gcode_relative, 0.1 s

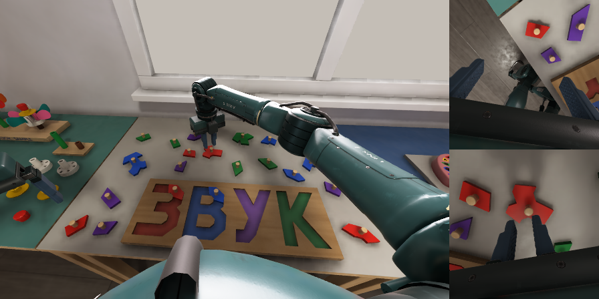R 598 -51 61, 0 0 -100, 33 -95 0, 24. L 337 347 170, 0 0 -100, 48 -88 -1, 110. Base. Camera 111 -16 489, 71 -14 -69, -19 -98 0

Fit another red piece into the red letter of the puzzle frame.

T1 G91 G1 X1.0 Y-1.6 Z-3.2 A0.0 B0.0 C-0.9 S23.7
